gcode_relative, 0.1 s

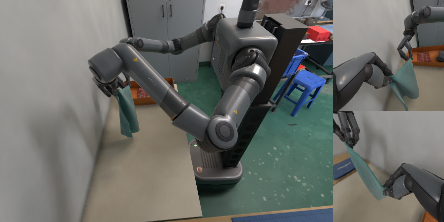R 596 27 275, -38 53 -75, 87 48 -11, 0, tips 16 36 125, 24 51 125, 6 53 127, -13 47 121. L 592 201 384, -6 -20 -98, -70 70 -10, 0, tips 13 -40 123, 24 -49 125, 6 -50 125, -13 -48 121. Base. Camera 376 719 780, 2 -70 -71, -100 2 -4

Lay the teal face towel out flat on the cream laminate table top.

T1 G91 G1 X1.4 Y-3.6 Z4.7 A-1.6 B-1.6 C-1.3 S0.0
T2 G91 G1 X0.9 Y0.7 Z-4.4 A-0.1 B0.1 C3.2 S0.0
